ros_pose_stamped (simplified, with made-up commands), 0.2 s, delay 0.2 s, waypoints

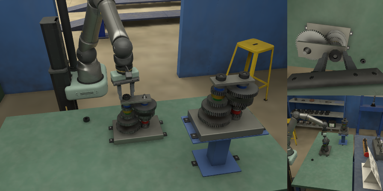R 225 -473 214, 0 0 -100, -98 -20 0, 42. Base. Camera 170 -1362 797, 12 83 -55, 99 -16 -2
pose: {position: {x: 0.2250, y: -0.4728, z: 0.2144}, orientation: {x: 0.773, y: -0.634, z: 0.002, w: 0.001}}
gripper: {position: 0.0421}
base: {forward: 0.0000, left: 0.0000, turn_left: 0.000}

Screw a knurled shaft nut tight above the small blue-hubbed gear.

pose: {position: {x: 0.2249, y: -0.4729, z: 0.2147}, orientation: {x: 0.966, y: -0.257, z: 0.002, w: 0.000}}
base: {forward: 0.0004, left: -0.0001, turn_left: 0.000}
